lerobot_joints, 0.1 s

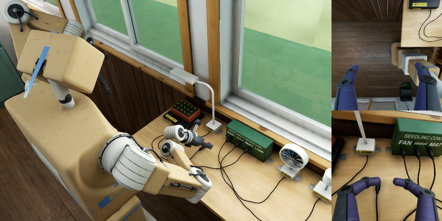R joints 34 13 -77 91 45 -80 124, 479 -126 54, 67 -12 -73, -9 -99 8, 25, tips 0 -21 130, 0 21 131. L joints -16 141 24 134 -52 32 -106, 277 343 295, 0 0 -100, 0 -100 0, 126, tips 0 75 146, 0 -74 147. Torso joints 651. Base. Camera -181 -715 1058, 46 59 -66, 71 -69 -13
{"right_j1.pos": 34.5, "right_j2.pos": 13.0, "right_j3.pos": -76.9, "right_j4.pos": 91.3, "right_j5.pos": 45.3, "right_j6.pos": -80.5, "right_j7.pos": 123.8, "right_grip.pos": 20, "right_thumb_x.pos": 0.0, "right_thumb_y.pos": -21.0, "right_thumb_z.pos": 129.8, "right_index_x.pos": 0.0, "right_index_y.pos": 20.7, "right_index_z.pos": 130.6, "left_j1.pos": -15.9, "left_j2.pos": 140.6, "left_j3.pos": 23.7, "left_j4.pos": 134.2, "left_j5.pos": -52.0, "left_j6.pos": 31.8, "left_j7.pos": -106.2, "left_grip.pos": 100, "left_thumb_x.pos": 0.0, "left_thumb_y.pos": 74.6, "left_thumb_z.pos": 146.0, "left_index_x.pos": 0.0, "left_index_y.pos": -74.1, "left_index_z.pos": 146.5, "t1.pos": 651.1, "forward.pos": 0.0, "left.pos": 0.0, "turn_left.pos": 0.0}

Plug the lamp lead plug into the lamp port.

{"right_j1.pos": 35.4, "right_j2.pos": 12.5, "right_j3.pos": -83.2, "right_j4.pos": 93.3, "right_j5.pos": 50.0, "right_j6.pos": -82.6, "right_j7.pos": 128.1, "right_grip.pos": 20, "right_thumb_x.pos": 0.0, "right_thumb_y.pos": -21.1, "right_thumb_z.pos": 129.8, "right_index_x.pos": 0.0, "right_index_y.pos": 20.8, "right_index_z.pos": 130.5, "left_j1.pos": -16.0, "left_j2.pos": 140.6, "left_j3.pos": 23.7, "left_j4.pos": 134.2, "left_j5.pos": -52.0, "left_j6.pos": 31.7, "left_j7.pos": -106.2, "left_grip.pos": 100, "left_thumb_x.pos": 0.0, "left_thumb_y.pos": 74.6, "left_thumb_z.pos": 146.0, "left_index_x.pos": 0.0, "left_index_y.pos": -74.1, "left_index_z.pos": 146.5, "t1.pos": 651.3, "forward.pos": 0.0, "left.pos": 0.1, "turn_left.pos": 0.0}
